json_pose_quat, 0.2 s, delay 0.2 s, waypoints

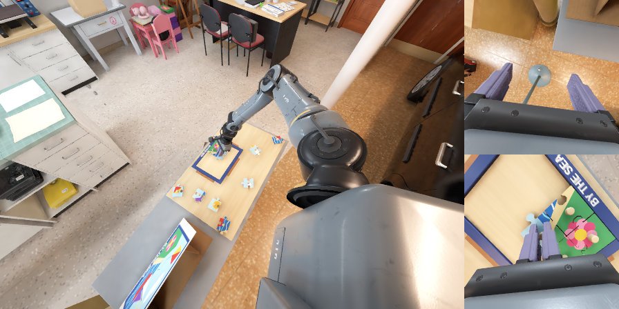R 393 -497 40, 26 24 -93, 68 -73 0, 10. L 245 422 212, 23 12 -96, -25 -95 -18, 94. Base. Head -73 61. Camera 179 -62 902, 14 -46 -88, -96 -29 0
{"right": {"position": [0.393, -0.497, 0.040], "rotation": [0.066, -0.916, -0.358, -0.169], "gripper": 0.010}, "left": {"position": [0.245, 0.422, 0.212], "rotation": [0.078, -0.982, 0.137, -0.108], "gripper": 0.094}, "base": [0.000, 0.000, 0.000], "head": [-1.275, 1.071]}

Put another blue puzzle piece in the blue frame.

{"right": {"position": [0.393, -0.497, 0.039], "rotation": [0.065, -0.916, -0.358, -0.170], "gripper": 0.021}, "left": {"position": [0.245, 0.422, 0.213], "rotation": [0.074, -0.982, 0.136, -0.110]}}
